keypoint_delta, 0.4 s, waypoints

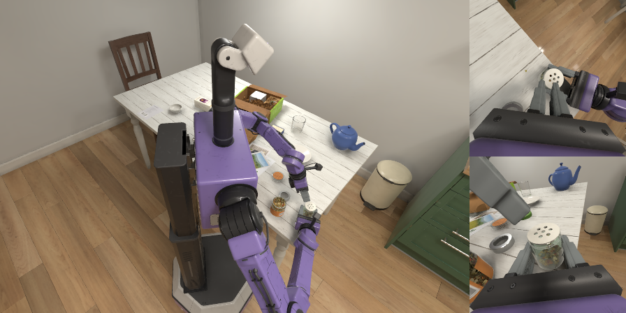R 370 941 621, 31 28 91, 95 -1 -32, 53. L 346 869 643, 41 88 -24, -14 -20 -97, 14. Base. Camera 966, 3 70 71, 100 -4 0

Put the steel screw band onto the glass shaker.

R500500500511500497490500504 L489506522514513495370537574 B500500500
